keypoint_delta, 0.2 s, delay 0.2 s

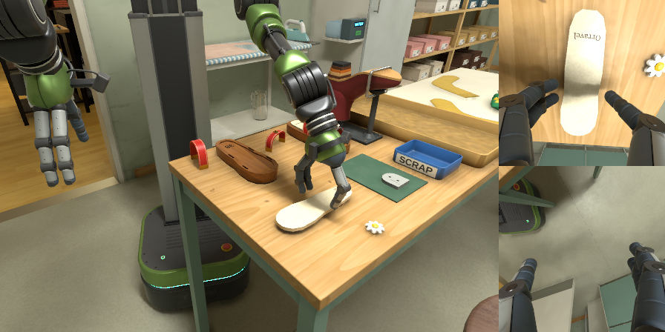R -295 243 475, 0 100 0, 21 0 -98, 126, tips 0 -75 146, 12 74 147, -12 74 147. L 149 410 588, 0 100 0, 60 0 -80, 65, tips 0 42 145, 12 -40 147, -12 -40 147. Base. Camera 455, -1 50 87, 100 1 0

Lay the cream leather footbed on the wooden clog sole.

R500500500500500500500500500 L500524501503500495497501502t500501500i500499500m500499500 B500500500
